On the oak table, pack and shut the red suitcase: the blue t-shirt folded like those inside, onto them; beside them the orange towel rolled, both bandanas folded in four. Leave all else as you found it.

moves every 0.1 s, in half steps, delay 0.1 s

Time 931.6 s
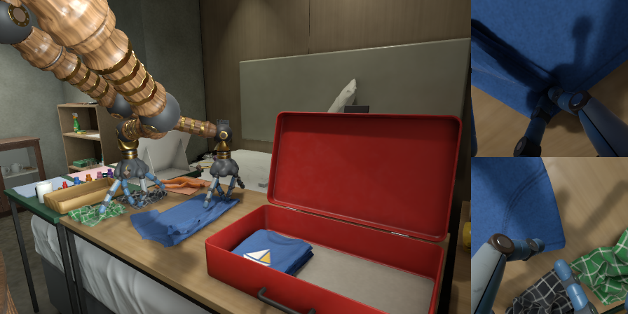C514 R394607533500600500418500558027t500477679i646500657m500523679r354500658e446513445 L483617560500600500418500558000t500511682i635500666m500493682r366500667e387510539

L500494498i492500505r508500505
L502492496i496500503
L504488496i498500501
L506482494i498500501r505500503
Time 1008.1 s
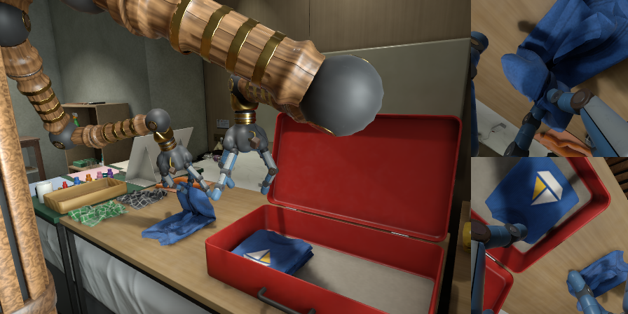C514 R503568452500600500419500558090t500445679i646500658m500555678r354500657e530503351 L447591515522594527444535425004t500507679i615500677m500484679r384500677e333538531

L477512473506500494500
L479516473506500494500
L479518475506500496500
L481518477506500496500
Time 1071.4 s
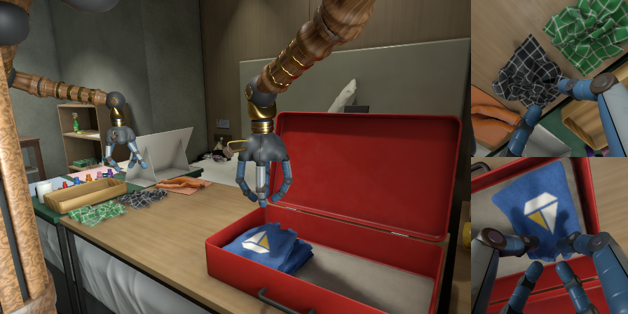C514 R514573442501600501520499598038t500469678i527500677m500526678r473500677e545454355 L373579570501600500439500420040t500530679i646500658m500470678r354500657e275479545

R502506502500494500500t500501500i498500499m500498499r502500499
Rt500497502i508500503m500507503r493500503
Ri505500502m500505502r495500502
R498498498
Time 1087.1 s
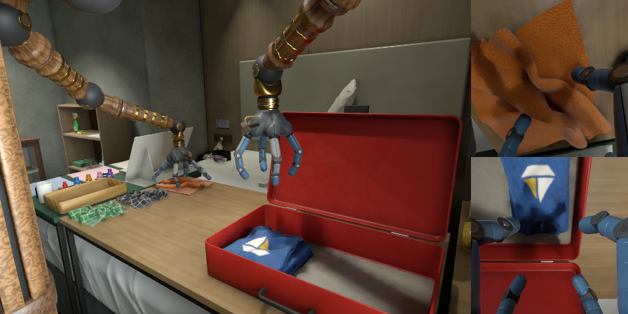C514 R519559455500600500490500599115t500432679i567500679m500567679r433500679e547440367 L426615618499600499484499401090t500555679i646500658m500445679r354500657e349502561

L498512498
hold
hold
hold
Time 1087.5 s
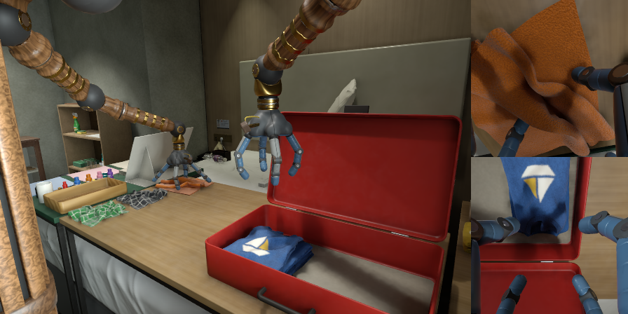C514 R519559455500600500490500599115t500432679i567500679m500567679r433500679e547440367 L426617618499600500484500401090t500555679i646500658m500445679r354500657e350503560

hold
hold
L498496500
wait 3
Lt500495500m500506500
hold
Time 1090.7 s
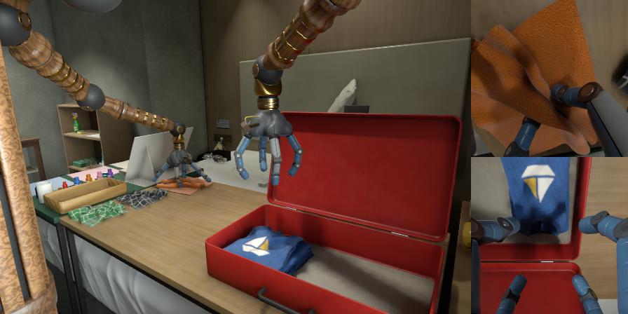C514 R519559455500600500490500599115t500432679i567500679m500567679r433500679e547440367 L426617618499600500484500401012t500516680i646500658m500484681r354500657e350503560

Lm500504498
Lt500492496i499500501m500512494r501500501
Lt500487493i495500504m500520489r505500504
Lt500484491i491500507m500525486r509500508
Li492500506
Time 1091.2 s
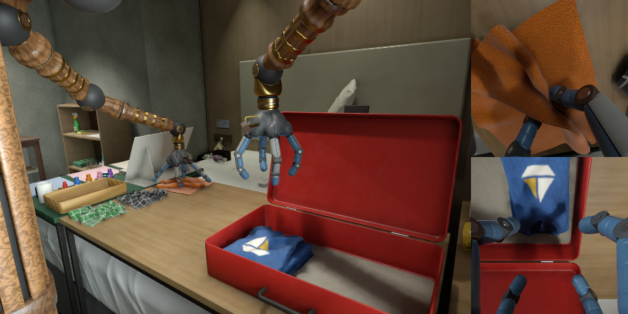C514 R519559455500600500490500599115t500432679i567500679m500567679r433500679e547440367 L426617618499600500484500401008t500514680i642500661m500486681r357500660e350503560

Li492500506r508500506
Li492500506r508500506
Li492500505r508500506
Li492500505r508500505
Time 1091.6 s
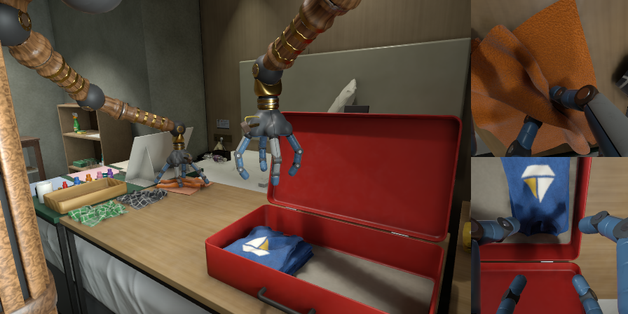C514 R519559455500600500490500599115t500432679i567500679m500567679r433500679e547440367 L426617618499600500484500401007t500513680i632500669m500486681r367500668e350503560

L502496496i492500505r503500502
L510492494i491500505r501500501
L521488489500500498500r503500501
L529484483r501500500
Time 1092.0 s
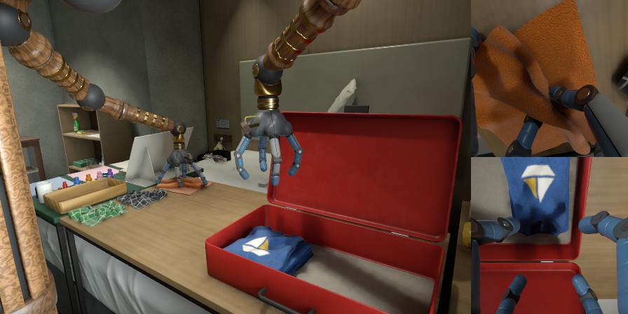C514 R519559455500600500490500599115t500432679i567500679m500567679r433500679e547440367 L427616617499600500484500401007t500513680i621500675m500486681r371500671e351503561

R498498498 L535484478i496500501r499500499
L543490472i496500501r494500496
L548496468i497500501e540498496
L546498466e538498496
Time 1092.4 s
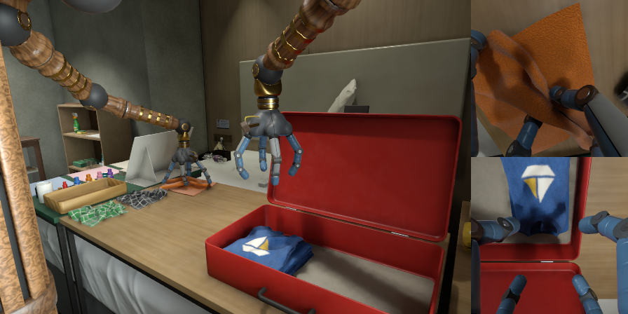C514 R519559455500600500490500599115t500432679i567500679m500567679r433500679e547440367 L436614612500600500484500401007t500513680i616500676m500486681r377500675e356502560

L546496466e536500492
L546498462500500498500e538502492
L544498462
L542498462
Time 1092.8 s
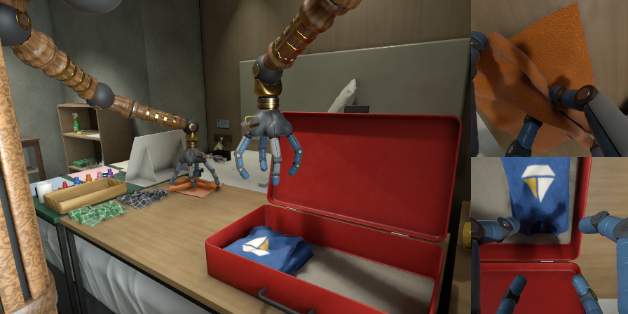C514 R519559455500600500490500599115t500432679i567500679m500567679r433500679e547440367 L447614605500600500484500401007t500513680i616500677m500486681r376500674e362502559

L542498462
L542498462
L540498460
L540498458e538498492
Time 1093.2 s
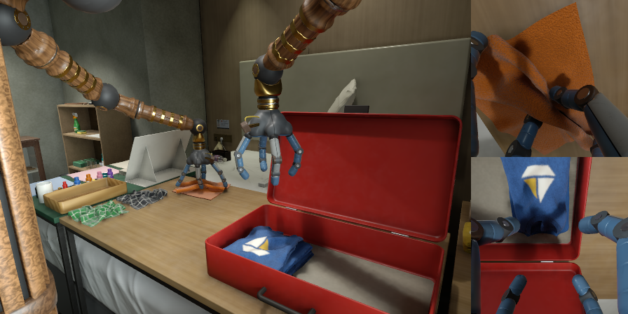C514 R519559455500600500490500599115t500432679i567500679m500567679r433500679e547440367 L457614597500600500484500401007t500513680i615500677m500486681r376500674e368504557

L538498458
L536496458
L534498454
L530498451500502500500
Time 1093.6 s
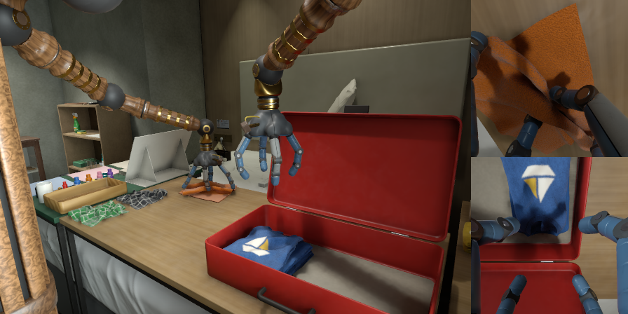C514 R519559455500600500490500599115t500432679i567500679m500567679r433500679e547440367 L465614587500600500484500401007t500513680i615500677m500486681r376500674e373504556

L528498451
L526498449500502498500e524500493
L522500447500502498500
L518498447500504500500
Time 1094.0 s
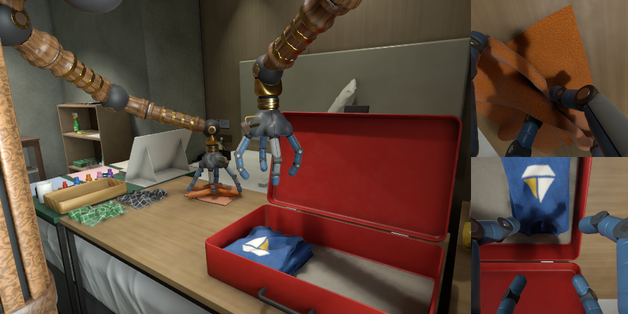C514 R519559455500600500490500599115t500432679i567500679m500567679r433500679e547440367 L472614576501600500483501401007t500513680i615500677m500486681r376500674e377504554

L517498445
L515500443
L513500443500502500500
L511500442498504500500e514504491
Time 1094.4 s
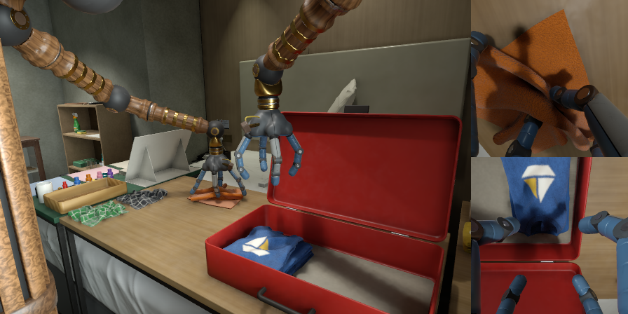C514 R519559455500600500490500599115t500432679i567500679m500567679r433500679e547440367 L476614564500600501481501402007t500513680i615500677m500486681r376500674e379506552

L507500444e512502493
L503500444500502500500
L497502442500504500500
L489504443500504500500
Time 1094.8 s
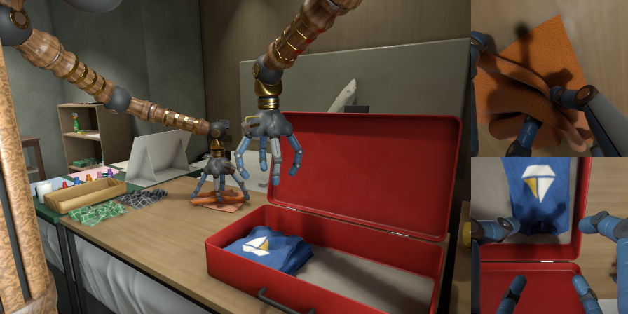C514 R519559455500600500490500599115t500432679i567500679m500567679r433500679e547440367 L478614552500600500479500402007t500513680i615500677m500486681r376500674e379508551

L482504447498504500500
L480506453498504500500e492508498
L480506463500502500500
L485504475500502500500
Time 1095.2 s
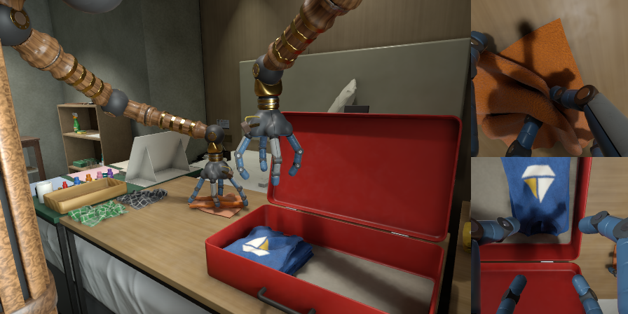C514 R519559455500600500490500599115t500432679i567500679m500567679r433500679e547440367 L475616541500600500476500403007t500513680i615500677m500487681r376500674e376510551

L489502485
hold
L496500498
hold
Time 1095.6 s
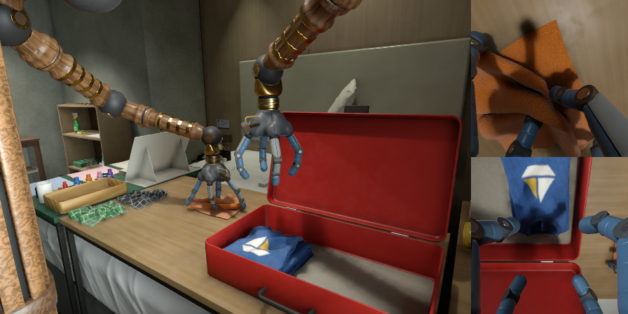C514 R519559455500600500490500599115t500432679i567500679m500567679r433500679e547440367 L474616538500600500476500403007t500513680i615500677m500487681r376500674e375510551

hold
L492500496
L486500493
L478502489
L472502489
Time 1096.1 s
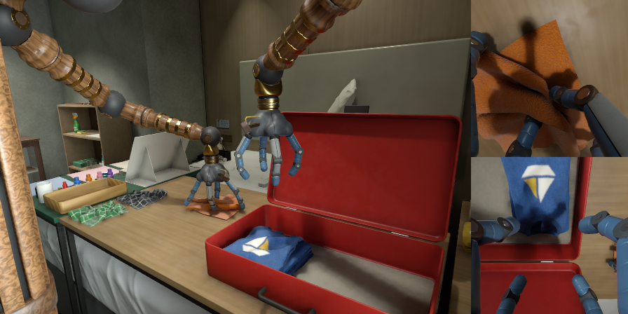C514 R519559455500600500490500599115t500432679i567500679m500567679r433500679e547440367 L471616537500600500476500403007t500513680i615500677m500487681r376500674e373511551

L469502485
L467502482e482502505
L467502482
L471502487
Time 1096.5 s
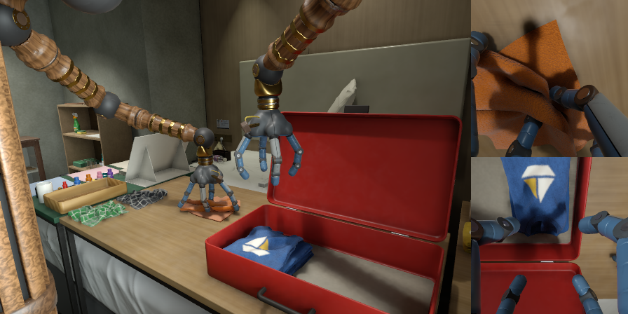C514 R519559455500600500490500599115t500432679i567500679m500567679r433500679e547440367 L465616533501600500476500403007t500513680i615500677m500487681r376500674e368512553

L476504489
L482502491
hold
hold
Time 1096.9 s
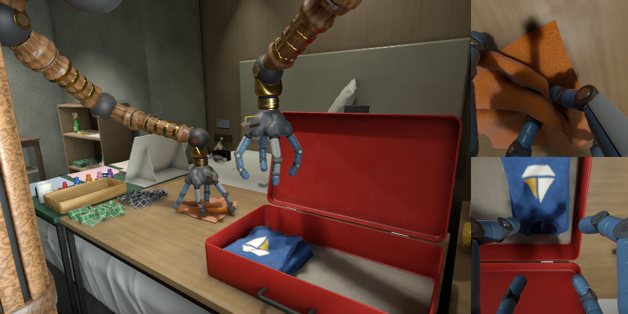C514 R519559455500600500490500599115t500432679i567500679m500567679r433500679e547440367 L462617531501600500476500403007t500513680i615500677m500487681r376500674e365512553

hold
hold
L498498500
hold
hold
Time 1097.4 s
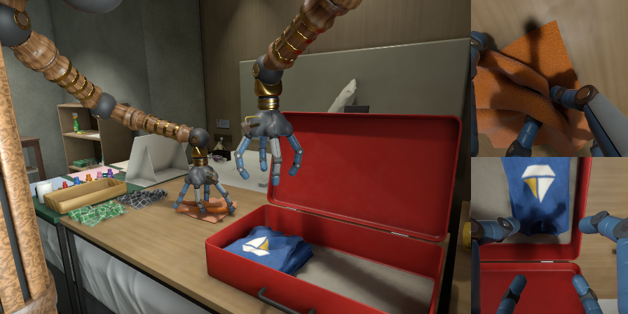C514 R519559455500600500490500599115t500432679i567500679m500567679r433500679e547440367 L462616531500600500476500403007t500513680i615500677m500487681r376500674e365512553

hold
L498498500
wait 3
Lt500486492i501500500m500522487r497500498
Lt500495495i509500496m500511492r494500497
Lt500512499i520500489m500492497r487500491
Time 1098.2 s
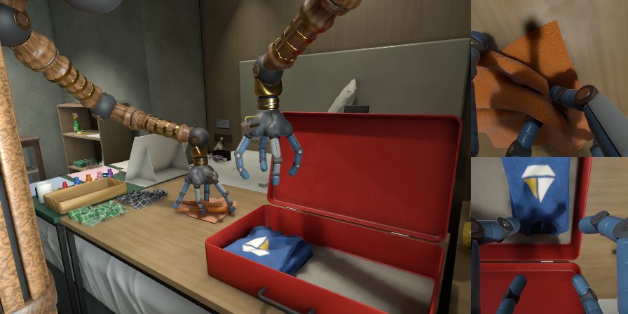C514 R519559455500600500490500599115t500432679i567500679m500567679r433500679e547440367 L462616532500600500476500403007t500513680i617500677m500487681r377500675e365512553

Lt500519499i517500490m500479499r481500486
Lt500520500i516500489m500478500r487500490
Lt500512500i514500489r491500492
Lt500504500m500494500r494500495
